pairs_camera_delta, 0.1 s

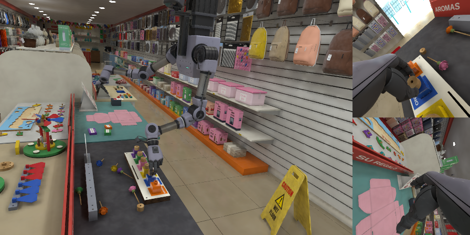R -657 -240 2083, 9 63 77, -85 -36 39, 96, tips 15 -12 123, 26 105 124, 5 106 125, -16 106 122, -40 102 103. L -134 290 1266, -7 95 29, -31 -30 90, 25, tips 15 -26 124, 22 -67 125, 5 -64 125, -12 -43 56, -28 -40 51. Base. Camera 745, 8 -96 -28

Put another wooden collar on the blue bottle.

R: position x=-1 y=-1 z=+0 rotation rx=+0.0 ry=+0.0 rz=+0.1 | L: position x=+0 y=+1 z=+0 rotation rx=-2.5 ry=+27.2 rz=+8.7 grip=-15 thumb thumb_x=+1 thumb_y=-16 thumb_z=-4 index index_x=-1 index_y=+11 index_z=-3 middle middle_x=+0 middle_y=+5 middle_z=-2 ring ring_x=+0 ring_y=+1 ring_z=+1 little little_x=+0 little_y=+1 little_z=+1 | base forward=+0 left=+0 turn_left=+0.0
